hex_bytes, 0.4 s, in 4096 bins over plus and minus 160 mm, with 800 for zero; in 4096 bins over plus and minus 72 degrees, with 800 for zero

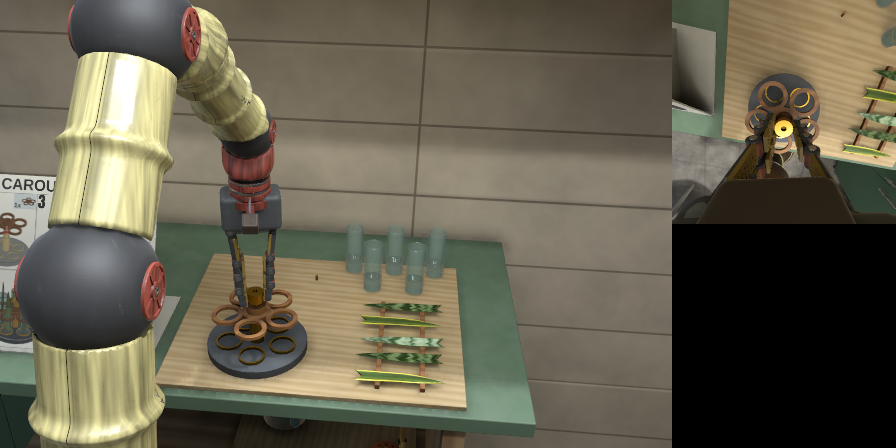R -126 677 987, 0 100 -1, 99 0 14, 26. Camera 1665, 0 49 87, 100 -1 0

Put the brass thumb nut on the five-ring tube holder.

7FC8008038037FED30FFA
